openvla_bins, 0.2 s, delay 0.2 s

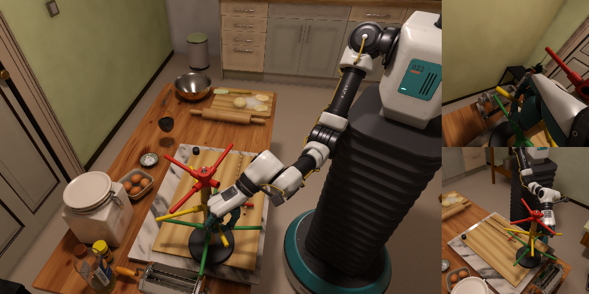R -8 232 783, -19 87 45, -91 3 -42, 0, tips 18 36 106, 19 56 108, 7 45 63, -10 43 56, -22 42 51. Base. Camera 1712, -3 -73 -69

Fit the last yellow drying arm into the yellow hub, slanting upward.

129 130 124 126 126 131 0 128 128 128 128 128 128 128 128 128 128 128 128 128 128 128 128 128 128
